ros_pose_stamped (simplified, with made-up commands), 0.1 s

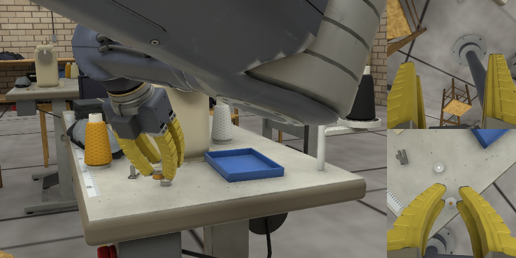R 698 -34 889, 50 6 -87, 13 -99 0, 21. L 473 234 1120, 0 0 -100, 0 -100 0, 110. Camera 177 -462 1094, 80 56 -20, 57 -82 -2
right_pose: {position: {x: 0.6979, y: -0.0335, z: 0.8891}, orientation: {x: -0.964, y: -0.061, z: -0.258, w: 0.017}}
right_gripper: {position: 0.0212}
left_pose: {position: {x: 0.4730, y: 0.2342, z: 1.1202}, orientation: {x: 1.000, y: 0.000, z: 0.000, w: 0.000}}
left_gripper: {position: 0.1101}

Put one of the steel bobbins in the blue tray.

right_pose: {position: {x: 0.7395, y: -0.0423, z: 0.8911}, orientation: {x: -0.960, y: -0.057, z: -0.275, w: 0.016}}
right_gripper: {position: 0.0189}
left_pose: {position: {x: 0.4729, y: 0.2343, z: 1.1202}, orientation: {x: 1.000, y: 0.000, z: 0.000, w: 0.000}}
